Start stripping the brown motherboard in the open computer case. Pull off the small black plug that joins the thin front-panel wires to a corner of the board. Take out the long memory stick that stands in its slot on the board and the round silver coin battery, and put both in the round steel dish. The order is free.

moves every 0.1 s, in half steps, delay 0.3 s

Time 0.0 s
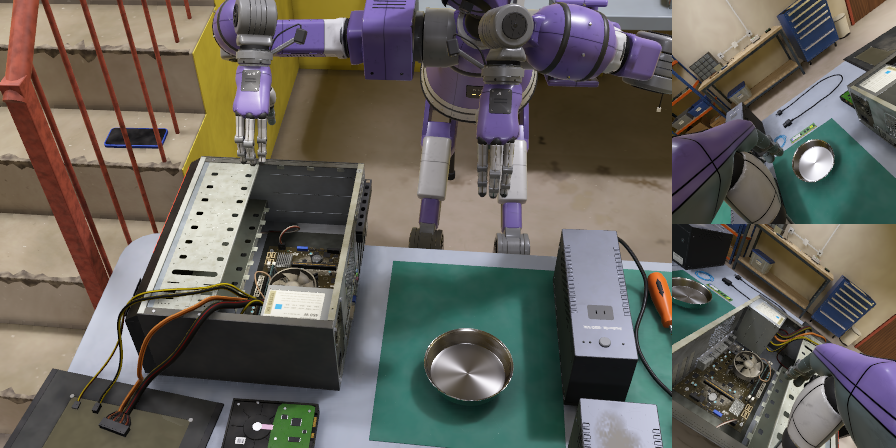C544 R452737552500600500486500401096t515488623i521606624m504606625r487607622e435732633 L548722507500600500515500599096t515512623i521394624m504394625r487393622e622700543

hold
Rt507504501i500503499m500501500
Rt537527501i501509496m500509499r500504499
Rt557557487i503525486m500522495r499513495
Rt548581466i505530479m500538483r497528485
Rt508585454i504527478m500534480r496530480
Rt485558465i503515485m501520484r496520485
Rt480528483i501505495m501508492r498509492
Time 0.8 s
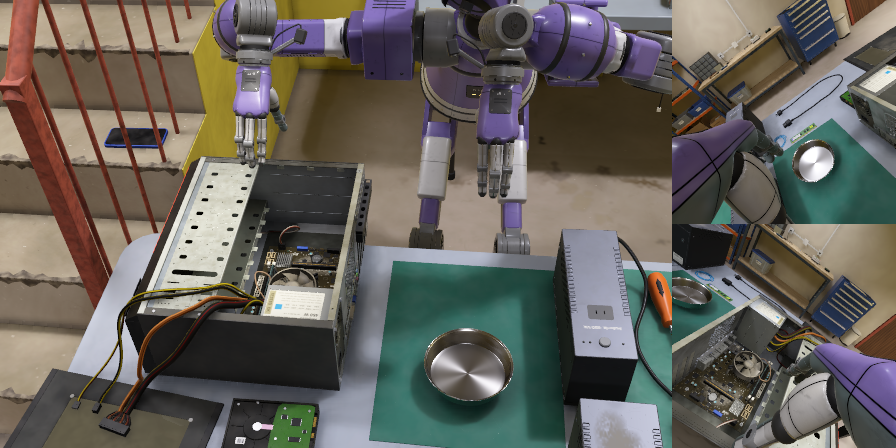C544 R452737552500600500486500401088t554514623i522616620m504618624r487612620e435732633 L548722507500600500515500599096t515512623i521394624m504394625r487393622e622700543

Rt489509496i501503497m500501499
Rt495497506i501493506m500476517r501488510
Rt491489513i502482514m500418518r503439521
Rt484483516i502476517m501394477r506402492
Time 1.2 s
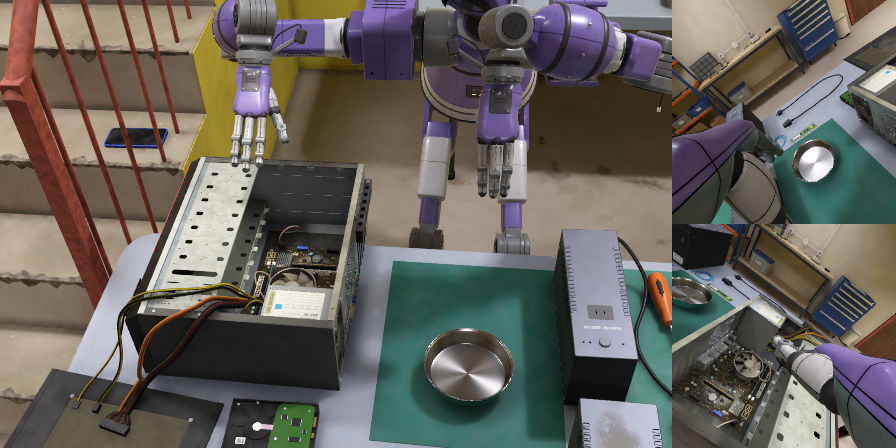C544 R452737552500600500485500401031t561600576i526640602m505652603r483643600e435732633 L548722507500600500515500599096t515512623i521394624m504394625r487393622e622700543

Rt477485510i502484510m501424442r506416448
Rt482491504i501490505m501473447r503461440
Rt491493502i500492503
Rt498497500m500500494
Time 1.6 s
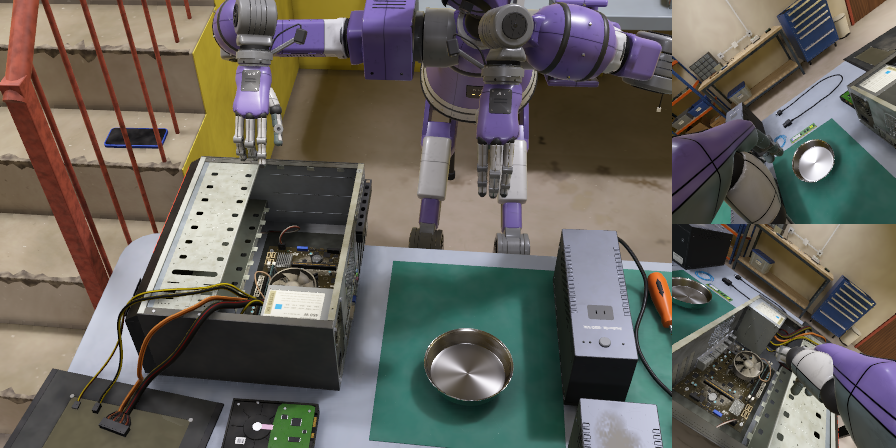C544 R452737552500600500485500401000t546587592i529620617m505550603r489556608e435732633 L548722507500600500515500599096t515512623i521394624m504394625r487393622e622700543

Rt501497501m500500498
hold
R499502498
R499504498500502497500t499499500
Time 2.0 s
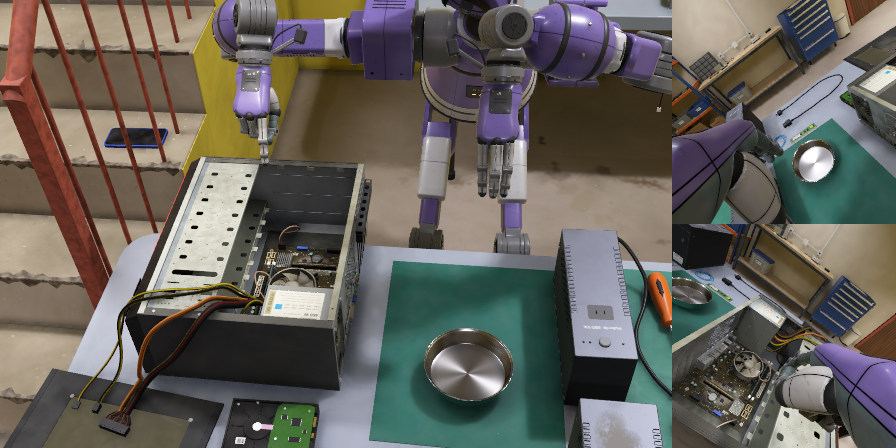C544 R452737552500600500486500401000t532580594i529610621m506540565r490537559e435732633 L548722507500600500515500599096t515512623i521394624m504394625r487393622e622700543

R496508498501506494500
R495510496501508492500
R494514495501508489500e501514494 Le500500500
R494516492501510489500e500520493
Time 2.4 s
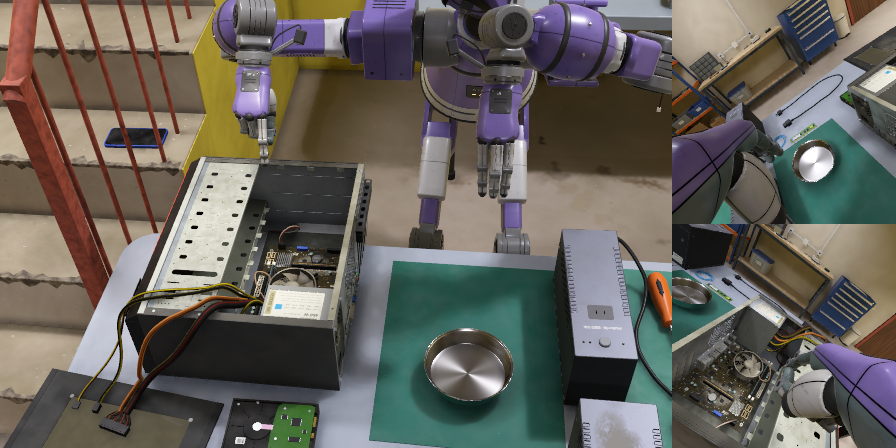C544 R452737552501600500485500401000t533578594i529610621m506540564r490537559e435733633 L548722507500600500515500599096t515512623i521394624m504394625r487393622e622700543

R494518489502512486500e500520490
R497520487503512485500e500518487
R499522483502512483500e500518487
R501526479502512483500e501522482
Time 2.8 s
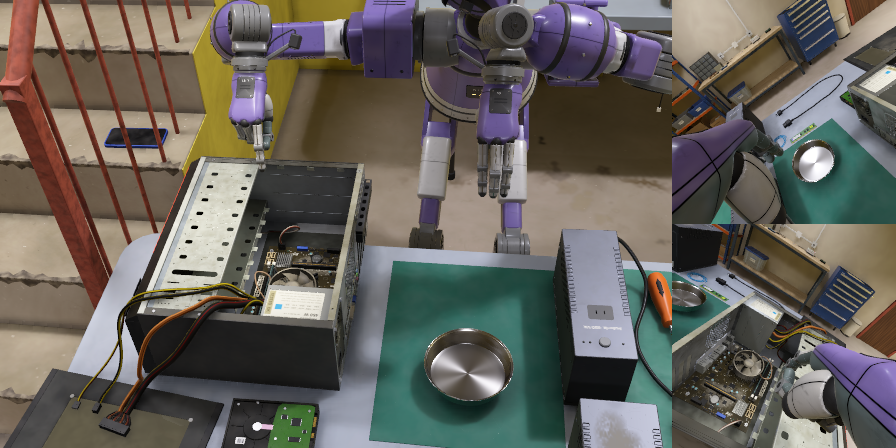C544 R451740551508600501479502402000t532578594i529610621m506540564r490537559e435735632 L548722507500600500515500599096t515512623i521394624m504394625r487393622e622701543

R503526475505512484500e500522474
R508524471505512484500e502518470
R514524469507512482500e503518468
R520524464507510482500
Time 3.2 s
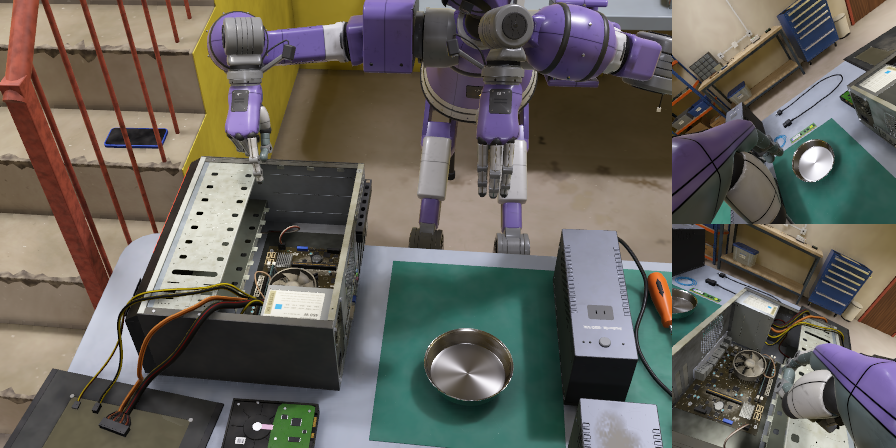C544 R451745547521598502470508405000t532578594i529610621m506540564r490537559e435740628 L548722507500600500515500599096t515512623i521394624m504394625r487393622e622701543

R522524460507510487500e504514459
R525518458507510490500e504504456
R530514457508510491500e505496454
R531512456507510492500e506492455
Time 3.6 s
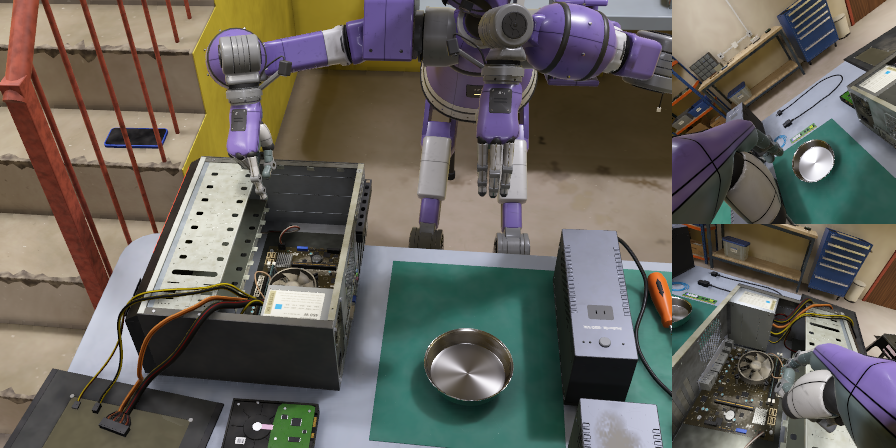C544 R455750540533594505465517408000t532578594i529610621m506540564r490537559e436743620 L548722507500600500515500599096t515512623i521394624m504394625r487393622e622700543

R531508456509510495500e508488451
R528504458509510498500e507478457
R530500460507510502500e509472455
R526496462506510505500e510468460
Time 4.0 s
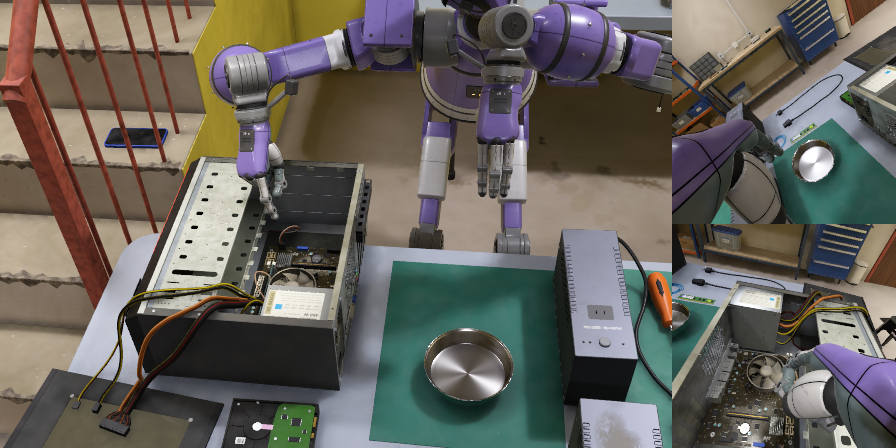C544 R460752532538592507460524411000t532578594i529610621m506540564r490537559e437742613 L548722507500600500515500599096t515512623i521394624m504394625r487393622e622700543

R523492465506512508500e511464461
R516490468506512511500e512458463
R509488473504514512500e511458469
R503484475503514513500e510456477
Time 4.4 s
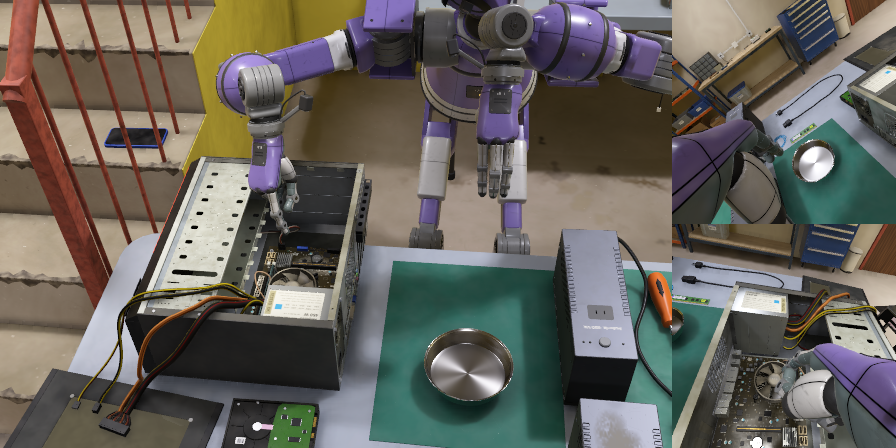C544 R467752523538592511453529417000t532578594i529610621m506540564r490537559e439735601 L548722507500600500515500599096t515512623i521394624m504394625r487393622e622700543

R499482478503514513500e511454479
R497480482503514513500e511458481
R493482485501514514500e510462487 Le500502500
R490482487500514513500e510464493
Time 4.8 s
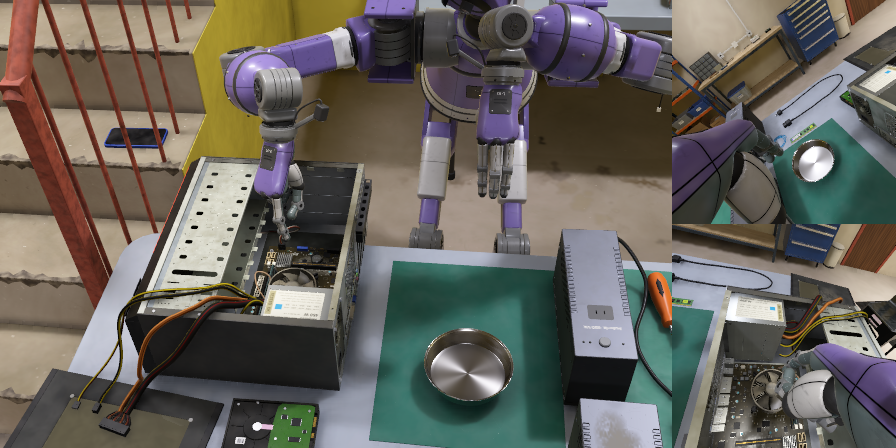C544 R468750518532594511444528422000t532578594i529610621m506540564r490537559e441729597 L548722507500600500515500599096t515512623i521394624m504394625r487393622e622701542

R488480491499512511500e508466497
R489482496500510510500e508470497
R489486496499510508500e506478498
R491490495498508507500e504484499
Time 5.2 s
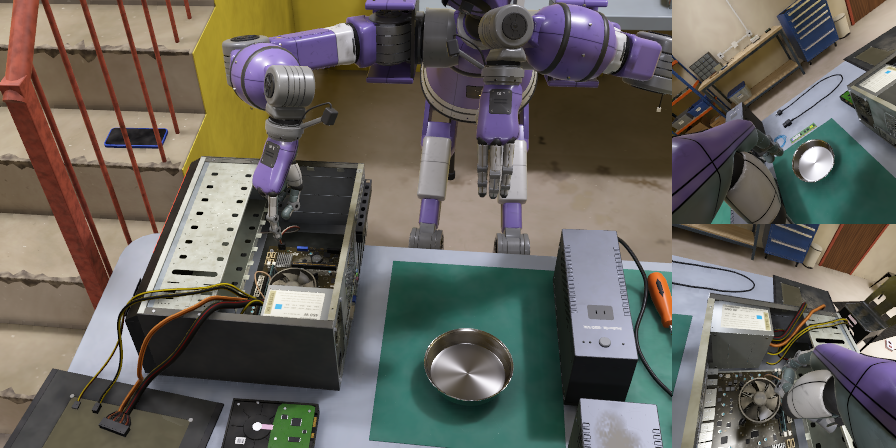C544 R466746514523597508433522429000t532578594i529610621m506540564r490537559e444719594 L548722507500600500515500599096t515512623i521394624m504394625r487393622e622700543

R493492498499504506500e503488500
R497496500500502503500
R500498500
hold
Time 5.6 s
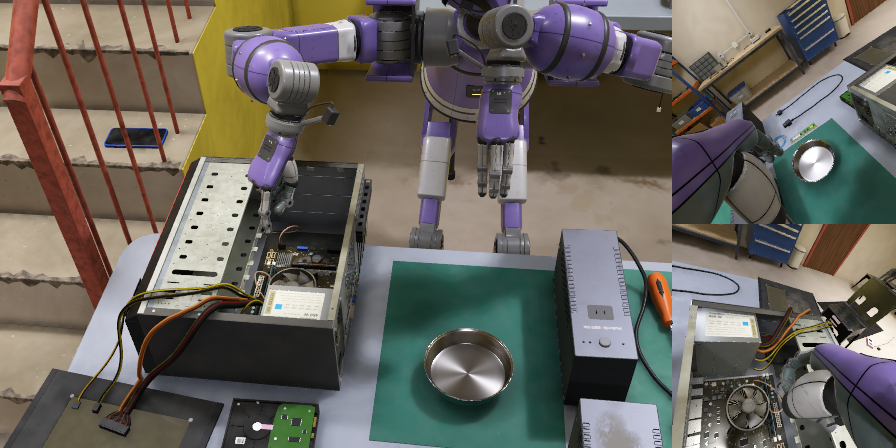C544 R464744513519598506428518433000t532578594i529610621m506540564r490537559e445716593 L548722507500600500515500599096t515512623i521394624m504394625r487393622e622700543

hold
R499512498 L512500499
R498526494 L523500497
R496546488496498501500 L544500494
R495564481493498500500 L561500491
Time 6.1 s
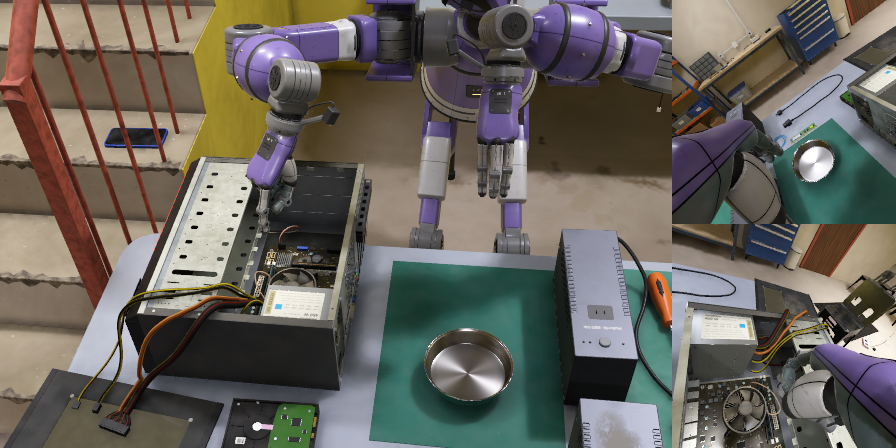C544 R464743513518598506427517434000t532578594i529610621m506540564r490537559e445715593 L548722507500600500515500599096t515512623i521394624m504394625r487393622e623700543

R492584476493496500500 L580500489
R489594473493496500500e492534503 L590500486
R482598471492496499500e494532505 L599500484
R478590471490494497500e493530508 L597500486
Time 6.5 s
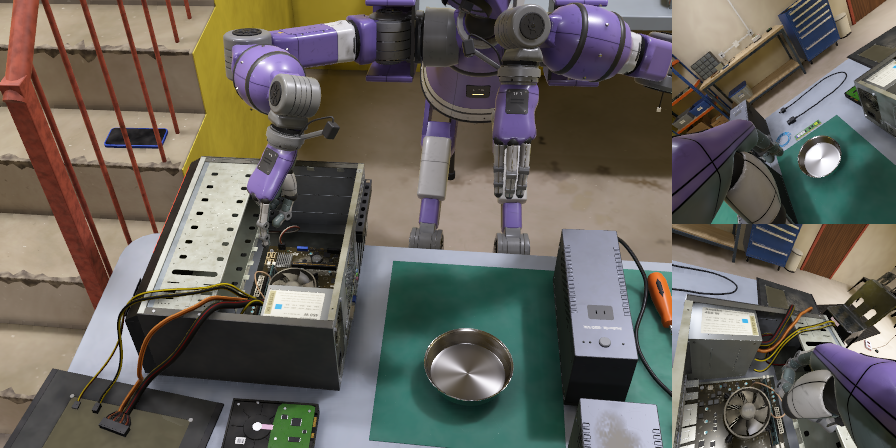C544 R463753510517598504428515432000t532578594i529610621m506540564r490537559e443720594 L558722506500600500515500599096t515512623i521394624m504394625r487393622e633703544

R472582474490492497500 L589500487
R469572476490492497500 L573500490
R471558479492492496500 L552500493
R476544485495492496500 L535500496
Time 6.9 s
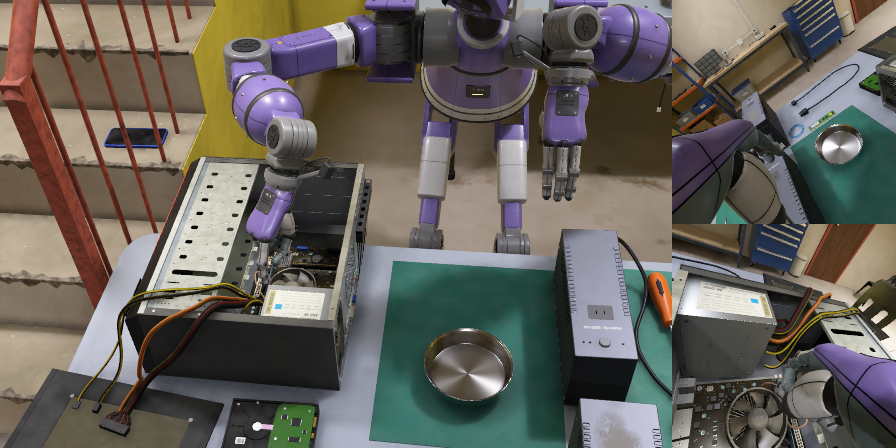C544 R459773504518598499431512429000t532578594i529610621m506540564r490537559e442727595 L578722503500600500515500599096t515512623i521394624m504394625r487393622e648707549

R485530491
R492518496497498500500 L504500499
R498514497
R497516500
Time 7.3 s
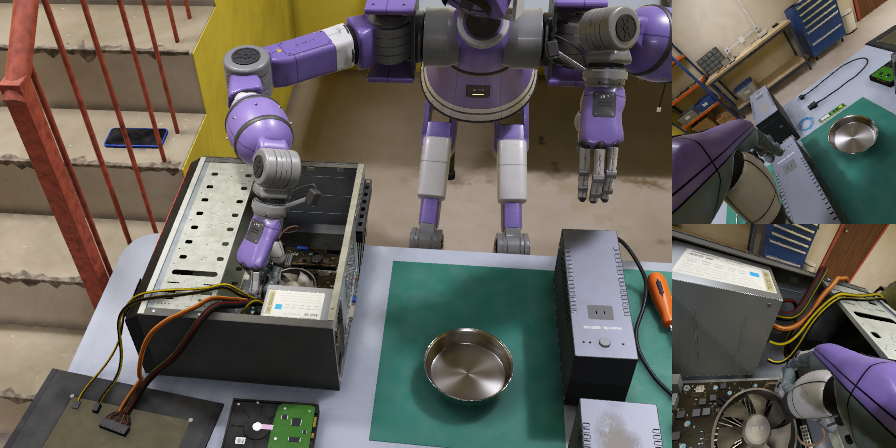C544 R454784501521598496435511424000t532578594i529610621m506540564r490537559e442731595 L588722502500600500515500599096t515512623i521394624m504394625r487393622e653710552

R500512500
R500508500
R499506496
R500506490
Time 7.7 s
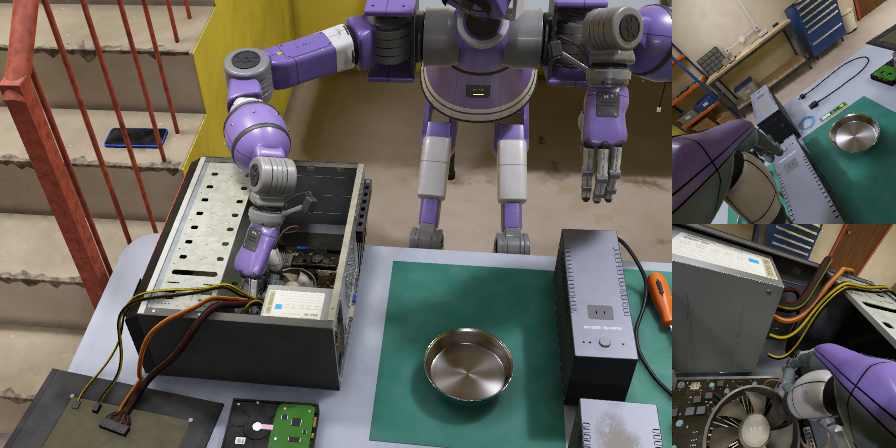C544 R453787500521598495436510424000t532578594i529610621m506540564r490537559e442732595 L588722502500600500515500599096t515512623i521394624m504394625r487393622e653710552

R499508488502500499500i499499501
R497508487
R497506487
R499504488
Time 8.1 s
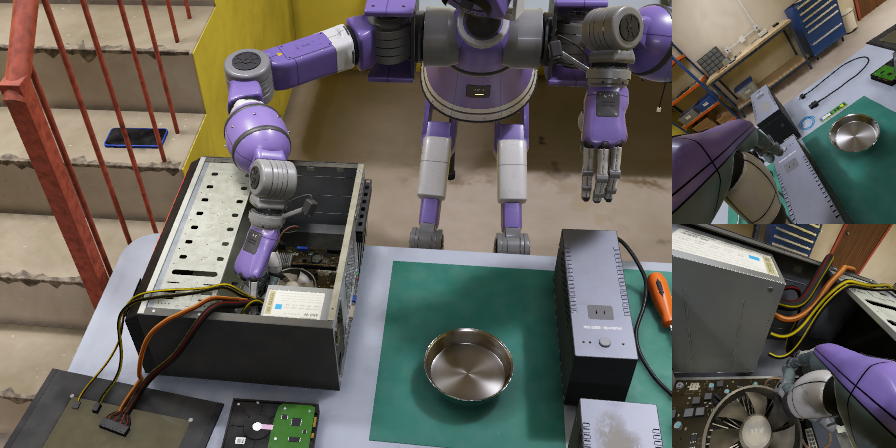C544 R453787499520598495436509424000t532578594i529610621m506540564r490537559e442732594 L588722502500600500515500599096t515512623i521394624m504394625r487393622e653710552

R500498493
R500490500
R501486504
R505484509
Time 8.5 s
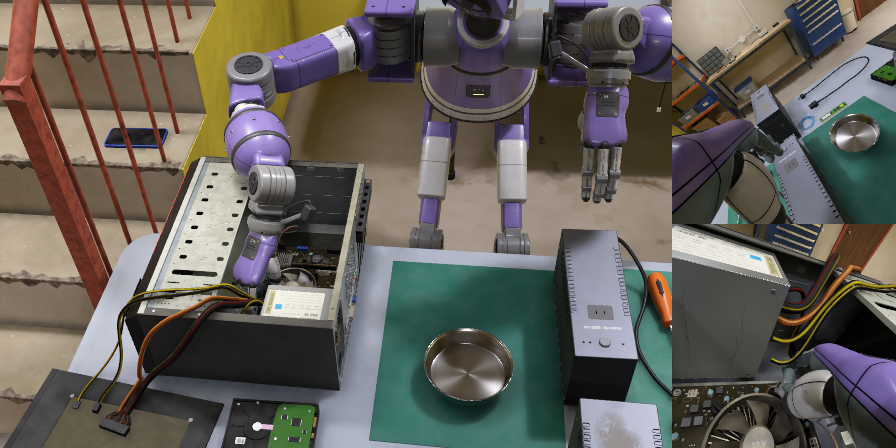C544 R453788496521598495436510424000t532578594i529610621m506540564r490537559e443733592 L588722502500600500515500599096t515512623i521394624m504394625r487393622e653710552

R509480515501502502500i500501500
R515472523504504502500e494482515
R522460536507508502500
R528456549511510501500
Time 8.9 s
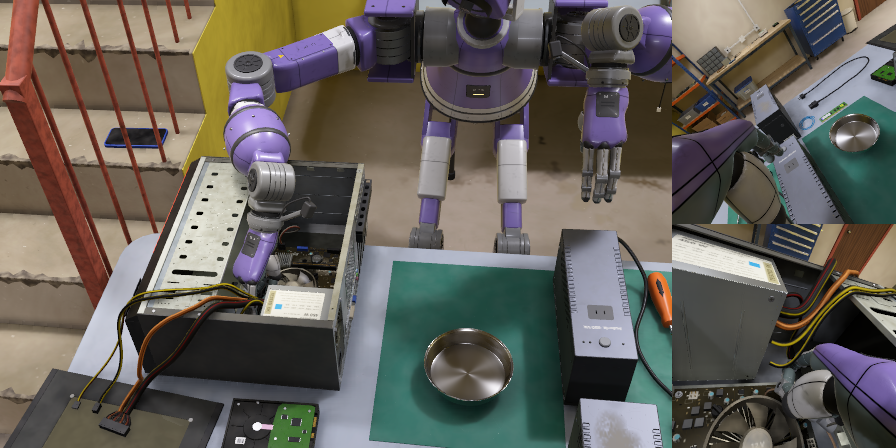C544 R453786498521598496436510424000t532578594i528609622m506540564r490537559e443732593 L588722502500600500515500599096t515512623i521394624m504394625r487393622e653710552

R532458564516512501500
R530464575520512497500
R523478586524514495500
R515494589525512493500
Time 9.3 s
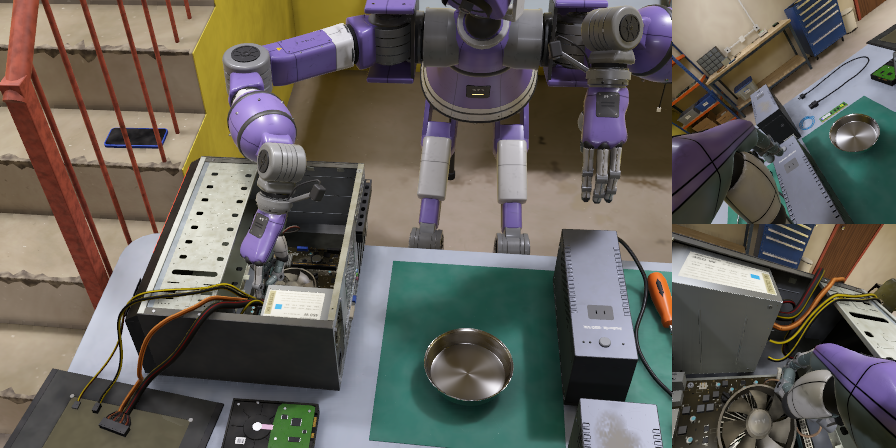C544 R458778506519598499431513429000t532578594i528610622m506540564r490537559e441728597 L588722502500600500515500599096t515512623i521394624m504394625r487393622e653710552

R507510581525510493500e489498531
R498520570522508493500e490500530
R493528550515506493500e493504523
R491528535509504495500 Le502496503
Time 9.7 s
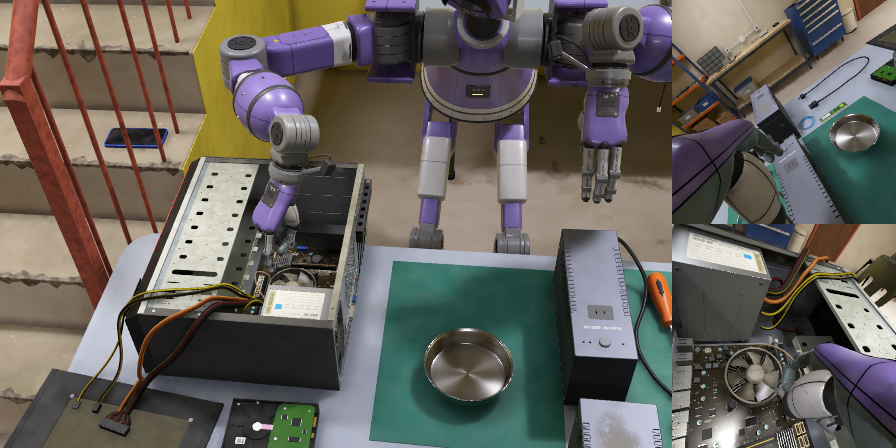C544 R462774521522597510426524437000t532578594i528610622m506540564r490537559e439727602 L588722502500600500515500599096t515512623i521394624m504394625r487393622e653710552

R492522519506502498500
R495516509
R497516502
R499516498
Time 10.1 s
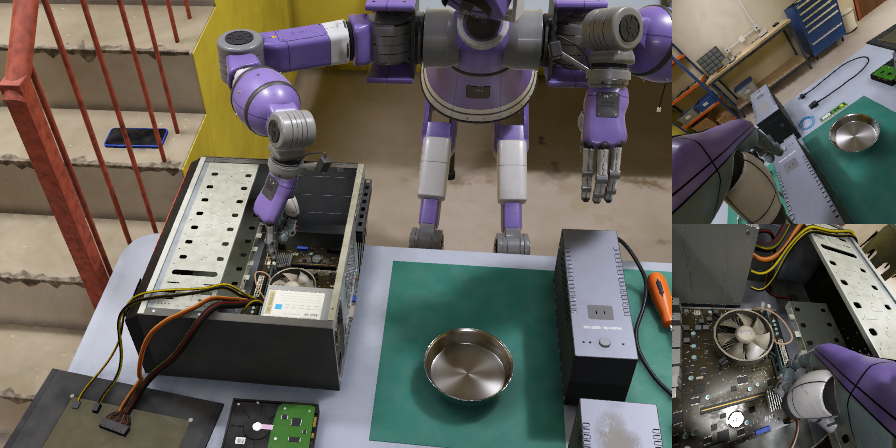C544 R461779533527594520425534444000t532578594i528610622m506540564r490537559e438727608 L588722502500600500515500599096t515512623i521394624m504394625r487393622e653709552

R500514500
R501510502
R500510507i501502499
R500510510
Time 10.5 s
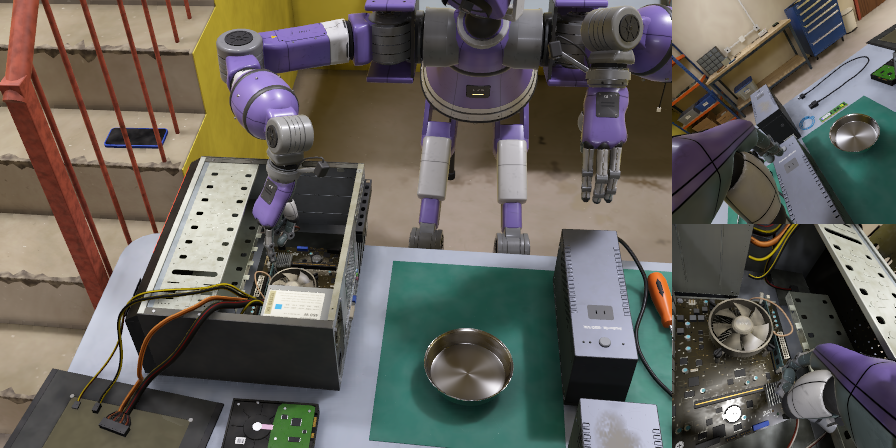C544 R461782534527594521425534444000t532578594i528609622m506540564r490537559e437728608 L588722502500600500515500599096t515512623i521394624m504394625r487393622e653709552

R501512514i501501499
R501512514
R502514516i499498500
R501512514
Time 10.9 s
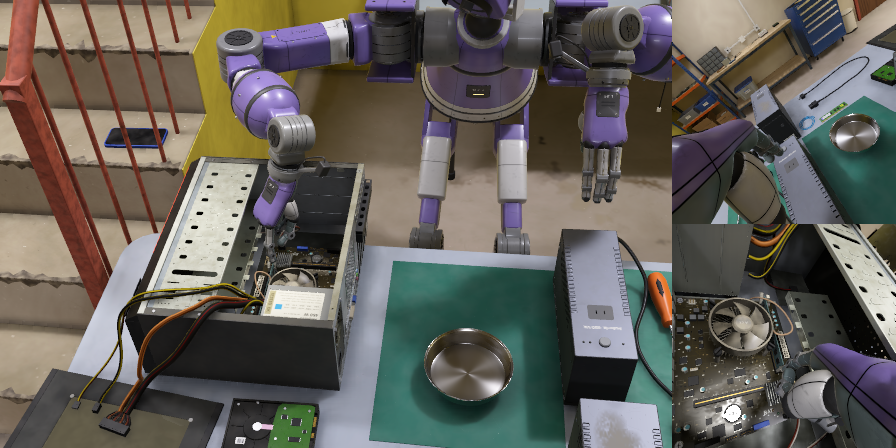C544 R461782535526595519424533443000t532578594i530611621m506540564r490537559e437729610 L588722502500600500515500599096t515512623i521394624m504394625r487393622e653709552

R501506512
R502498506i499499501
R501494502
hold
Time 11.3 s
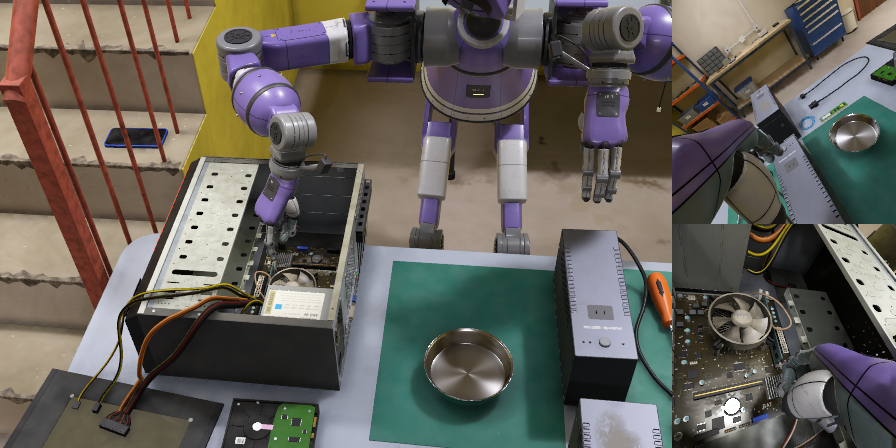C544 R461783537526595519424532443000t532578594i529611620m506540564r490537559e437729612 L588722502500600500515500599096t515512623i521394624m504394625r487393622e653709552

hold
hold
R506494501
R516488501500498497500
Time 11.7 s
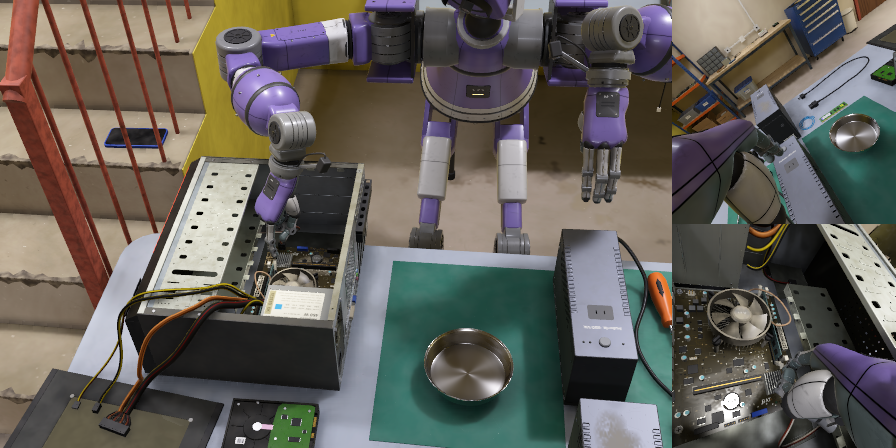C544 R462783538527594521424534444000t532578594i528610621m506540564r490537559e437729612 L588722502500600500515500599096t515512623i521394624m504394625r487393622e653709552

R533482500504496492500
R548482501509494488500
R564490504512492486500
R569500505512490486500
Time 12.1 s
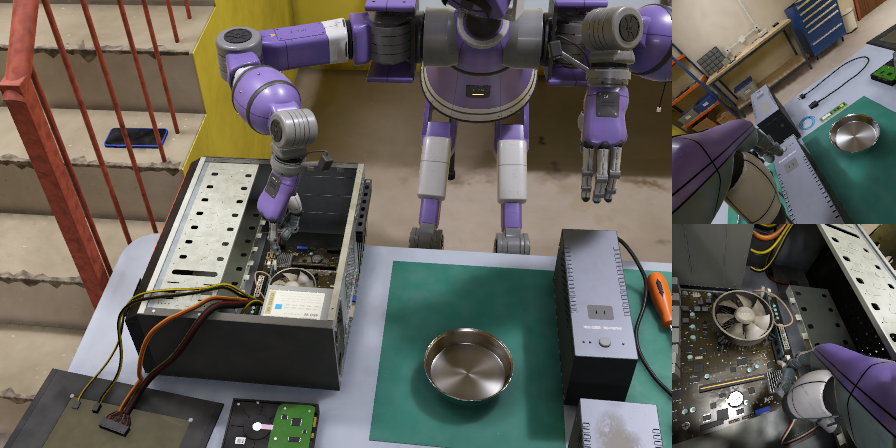C544 R465781538529593522426536443000t532578594i528610621m506540564r490537559e437728610 L588722502500600500515500599096t515512623i521394624m504394625r487393622e653709552

R562510505510492487500
R546516505507494490500
R528518504505496494500
R514516502
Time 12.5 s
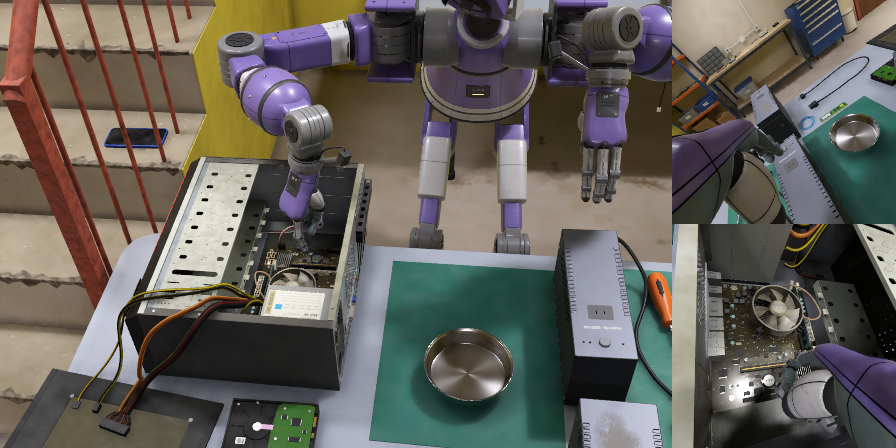C544 R478780539536588531433547442000t532578594i528610621m506540564r490537559e439728604 L588722502500600500515500599096t515512623i521394624m504394625r487393622e653709552

R506514501
R502514499
R500512500
R500510500
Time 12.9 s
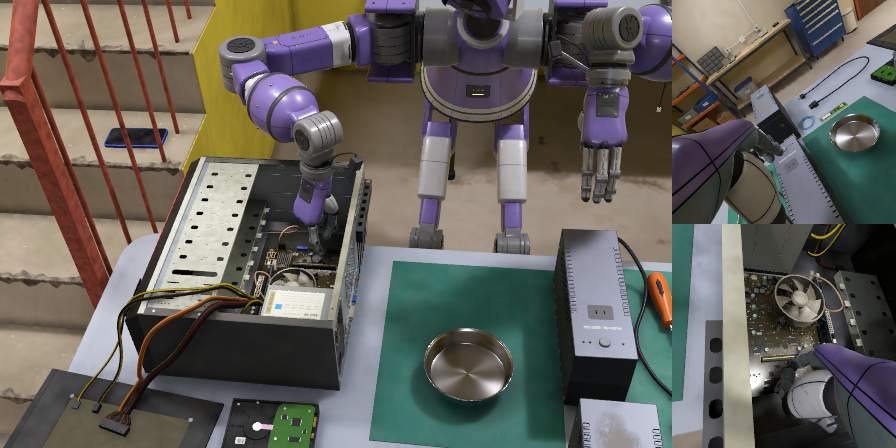C544 R482783540538586533436550442000t532578594i528610621m506540564r490537559e439729602 L588722502500600500515500599096t515512623i521394624m504394625r487393622e653709552

R503506500
R507506500
R510506500i501501500
R510506500
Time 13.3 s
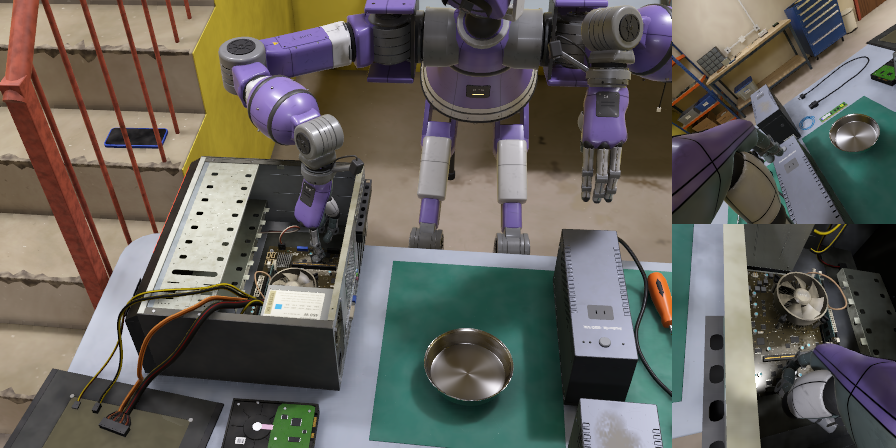C544 R482784540538587533436550442000t532578594i528609621m506540564r490537559e439729602 L588722502500600500515500599096t515512623i521394624m504394625r487393622e653709552

R508506501e502496493
R506504501e502490496
R503496500e502494496
R500488500
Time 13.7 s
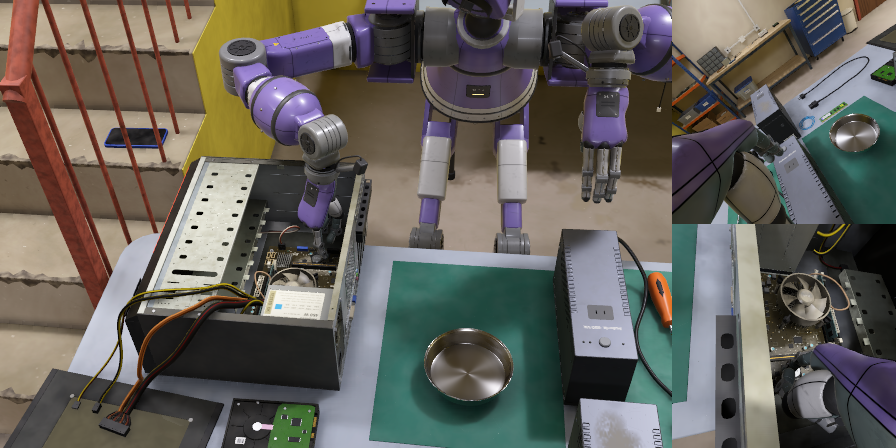C544 R484785539537587532435549442000t532578594i529610622m506540564r490537559e439729601 L588722502500600500515500599096t515512623i521394624m504394625r487393622e653709552

R497484500
R494480499
R489478499498504501500
R484476495498508504500
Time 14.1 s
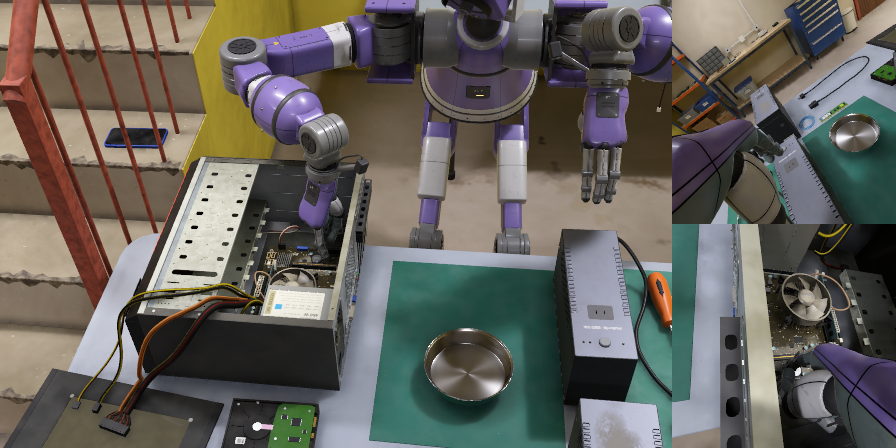C544 R484783539538587533436550442000t532578594i529610621m506540564r490537559e440728601 L588722502500600500515500599096t515512623i521394624m504394625r487393622e653709552

R477476493496512508500
R473476491496518511500
R467482487494524512500
R465488484494528515500
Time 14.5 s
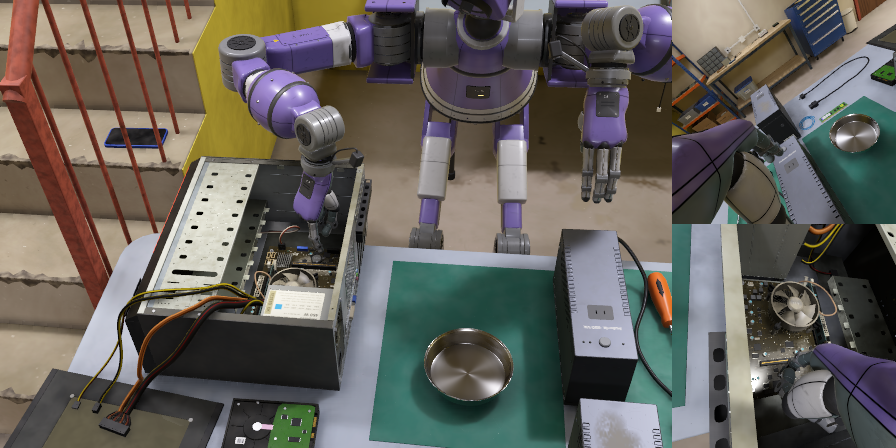C544 R482779539537587531433548444000t532578594i529610621m506540564r490537559e439727602 L588722502500600500515500599096t515512623i521394624m504394625r487393622e653709552

R464492482492528516500
R465492484491530517500
R463492485491530517500
R465494484492530516500
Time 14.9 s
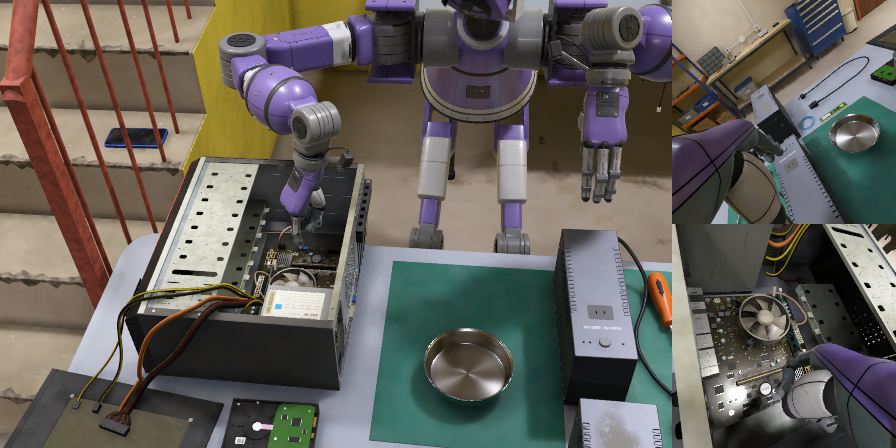C544 R474775535533593519418538457000t532578594i529610621m506540564r490537559e440726601 L588722502500600500515500599096t515512623i521394624m504394625r487393622e653709552

R469496486494526515500
R476496488494520512500
R483496491495514509500e502488493
R488498494498510507500e502492499
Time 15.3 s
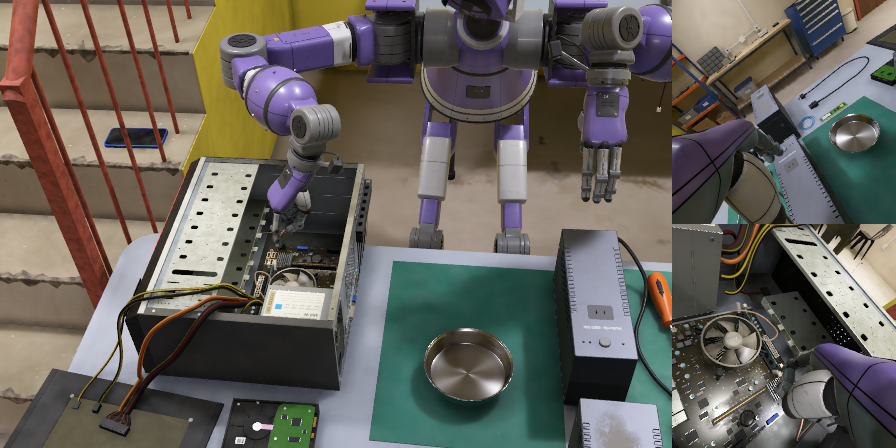C544 R466774531525597508407526473000t532578594i529610621m506540564r490537559e440725600 L588722502500600500515500599096t515512623i521394624m504394625r487393622e653709552

hold
hold
R500500500500500500500
hold
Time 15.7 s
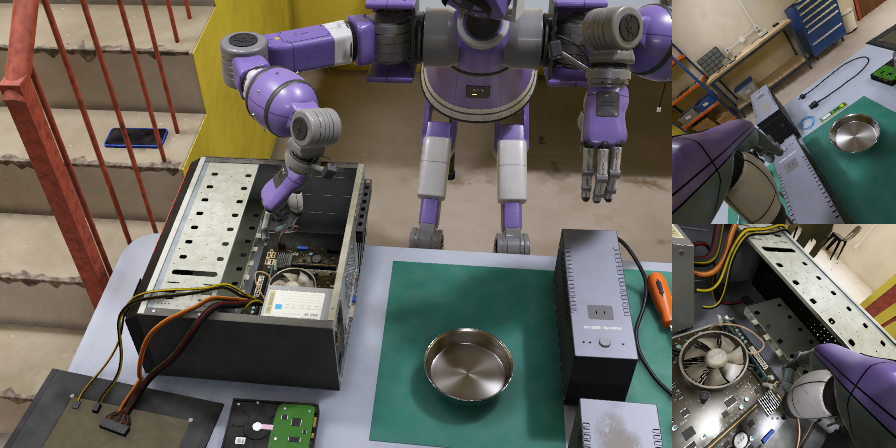C544 R463774530521598504404521480000t532578594i529610621m506540564r490537559e441724599 L588722502500600500515500599096t515512623i521394624m504394625r487393622e653709552

hold
Rt500494508i499499501m500499504
Rt498474523i497498502m500501525r500501501
Rt490438531i496495503m500526552r500501504
Rt487429521i496496502m500559553r500501504
Rt487445506m501556532r500501505
Rt491468497m501534507r500502504
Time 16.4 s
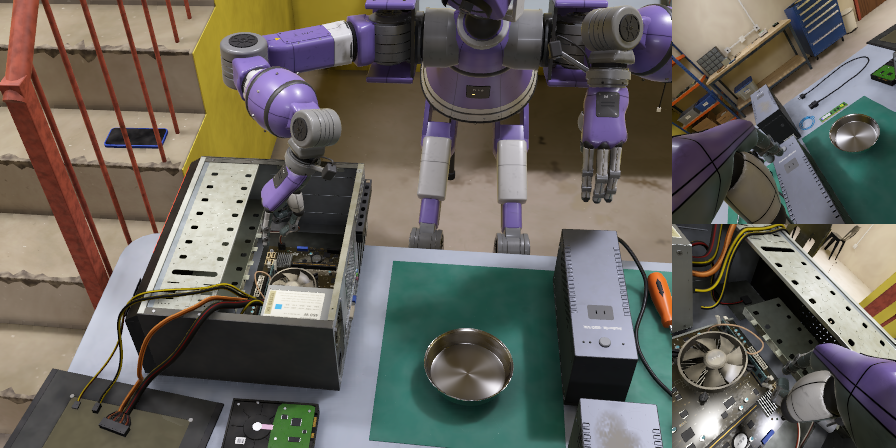C544 R463774530521598504404521480010t530550619i526609623m505542594r490538560e441724599 L588722502500600500515500599096t515512623i521394624m504394625r487393622e653709552

Rt495484497m501518499
Rt498491498
Rm500506500
Rt500505501i500497501m500496500
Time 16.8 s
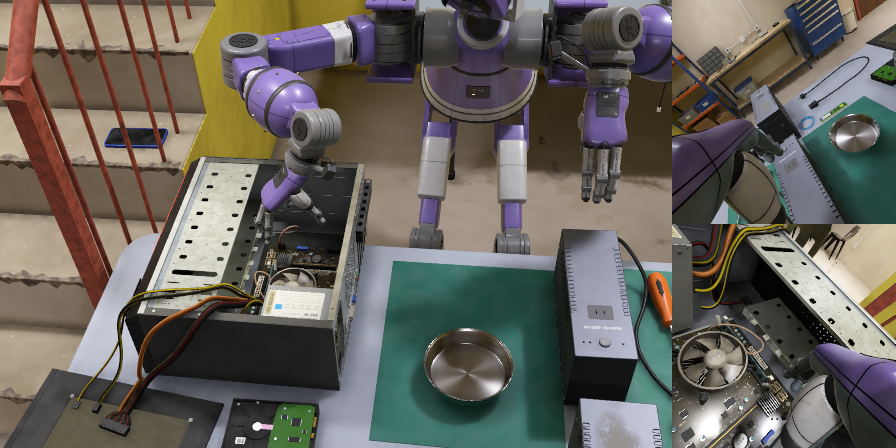C544 R463774530521598504404521480096t516492624i524606624m506600625r490540566e441724599 L588722502500600500515500599096t515512623i521394624m504394625r487393622e653709552

R499500498498502501500t500512501i500492501m500489500
R498500497500504503500t500512501i500489501m500488500
R496502495499508506500t499511500i500488500m500488500
R494502492498510507500t499511500i500489500m500488500
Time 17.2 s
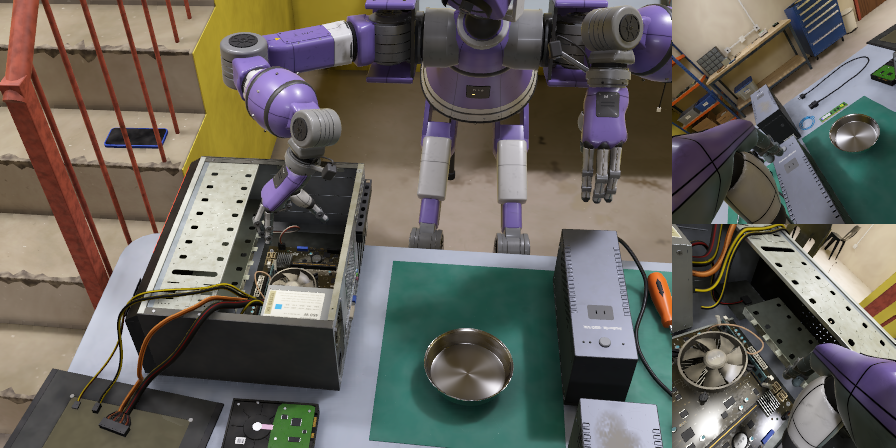C544 R463774530520598504404521480091t516495625i524602625m506600625r490540566e441724599 L588722502500600500515500599096t515512623i521394624m504394625r487393622e653709552

R493504490499512508500t500511500i500489500m500488500
R491504489499514511500t500511500i500489500m500488500
R490504487499516511500t500510500i500489500m500488500
R492502486499516511500t500509500i500488500m500488500
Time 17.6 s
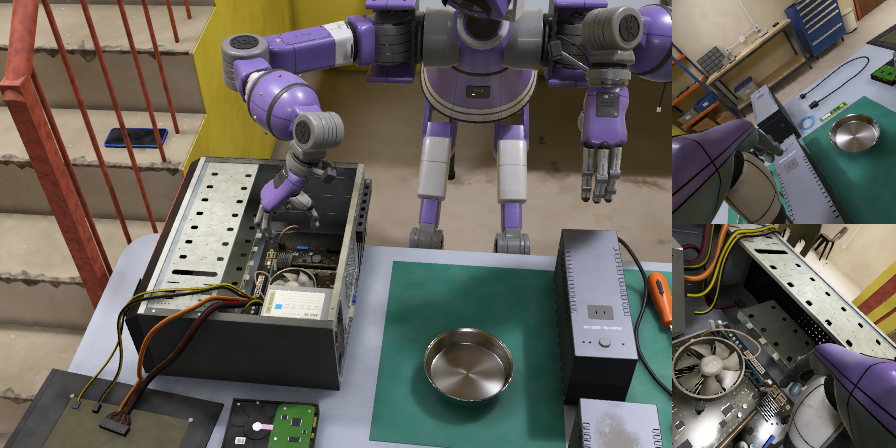C544 R462774528516599502402516486061t515510625i524586626m506584625r490540566e442724597 L588722502500600500515500599096t515512623i521394624m504394625r487393622e653709552

R491504489499514511500t500509500i500488500m500488500
R492504486496514511500t500510500i500487500m500489500
R490504487497514510500t500510500i500494500m500495500
R490506487499512508500t500505500i500495500m500497500
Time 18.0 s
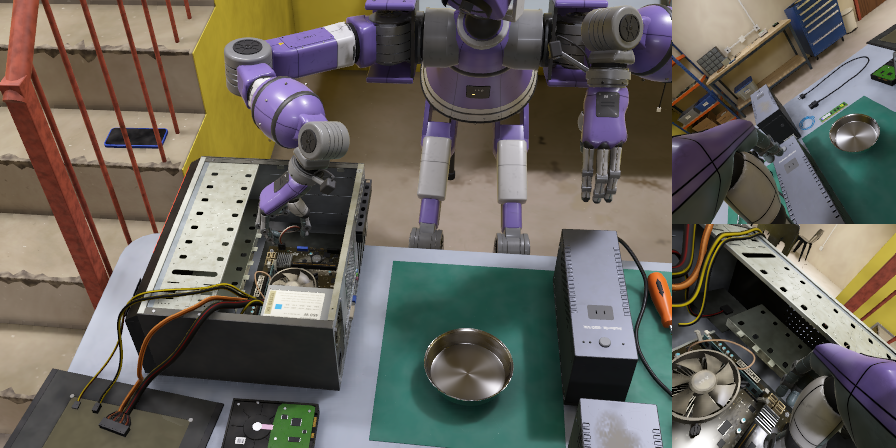C544 R460775526508600500400508497034t515521625i524571626m506569625r490540566e444724592 L588722502500600500515500599096t515512623i521394624m504394625r487393622e653709552

R490508487500510510500t500502499i500497499
R490508487499508508500t501507498i499494499m500495499r500500499
R490508487499506508500t500502500i500499500m500499500r500500501
R489508489499506508500i500501500m500501500r500500501
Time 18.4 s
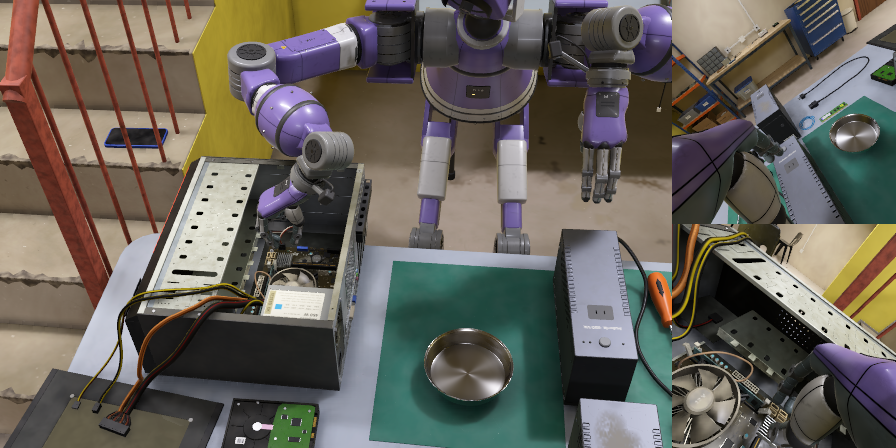C544 R458776523502600498400502506018t515530625i524562626m506563625r490540566e446725588 L588722502500600500515500599096t515512623i521394624m504394625r487393622e653709552

R490508487500506507500e511492484
R490508487500508507500e512490483
R490508487498506507500e512490483
R490512490499506506500r500500499e509494488
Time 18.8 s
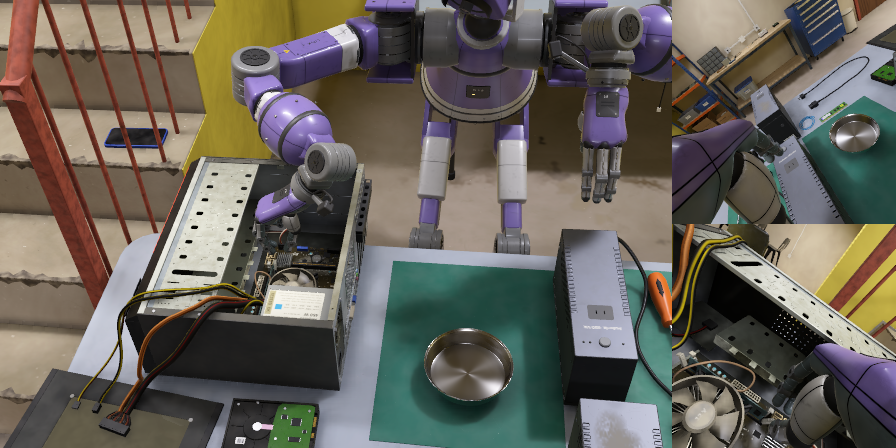C544 R455778521496600498401496510015t515532625i524561625m506562625r490540567e448725585 L588722502500600500515500599096t515512623i521394624m504394625r487393622e653709552

R490514490499504506500e509496488
R493514490e505506491
R494516492e504510492
R495520494e502508496
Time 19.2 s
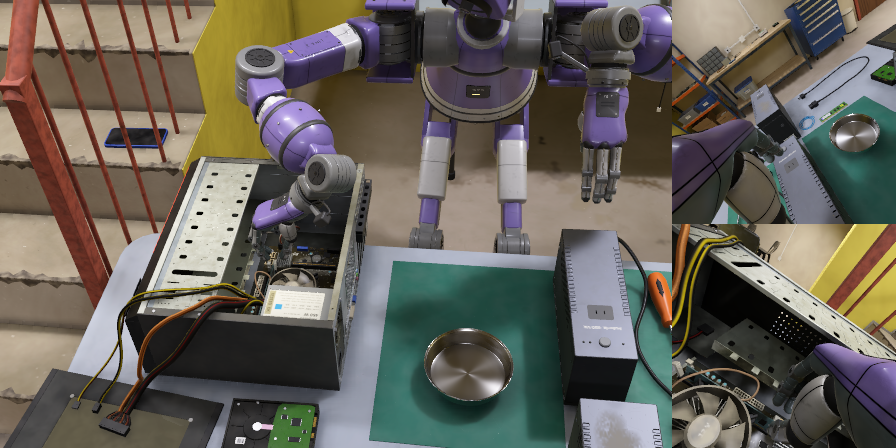C544 R453780519492600498401493514015t515532625i524562625m506562625r490540566e449723583 L588722502500600500515500599096t515512623i521394624m504394625r487393622e653709552

R496522495
R498524497
R499522498
R499518498
